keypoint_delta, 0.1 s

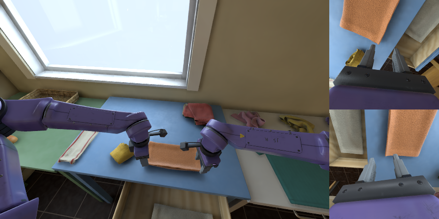R 152 509 233, -2 100 2, -14 -2 99, 46. L -86 509 261, 2 100 -2, 15 -2 -99, 46. Base. Head 9 41. Camera 1451, 0 66 75, 100 0 0

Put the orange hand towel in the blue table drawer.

R505501504507502505482499499 L497502508518499500493502493
